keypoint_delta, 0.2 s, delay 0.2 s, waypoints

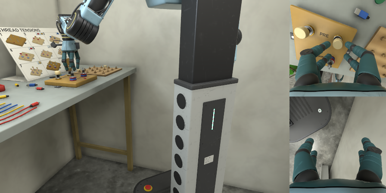R 356 548 1037, -8 98 20, 1 -20 98, 112, tips 19 -66 131, 19 66 131, -19 66 131, -19 -66 131. L -376 169 1008, 0 100 0, 1 0 100, 33, tips 18 25 131, 19 -25 131, -19 -24 131, -19 24 131. Base. Camera 1076, 0 31 95, 100 1 0

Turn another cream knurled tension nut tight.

R502500501496500498497501498t500500500i500500500m500500500r500500500 L501500507483500491513500505t500500500i500500500m500500500r500499500 B500500500
